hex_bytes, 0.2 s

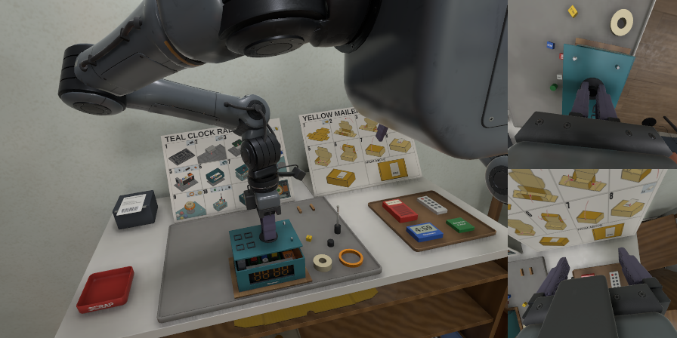R 420 343 908, -8 91 41, 98 0 18, 94. L -9 438 582, 0 100 1, 18 1 -98, 17. Base. Camera 557, -4 42 91, 99 10 0

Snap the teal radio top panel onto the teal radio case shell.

8008008008008008000007F8899853800800800FFF800800800
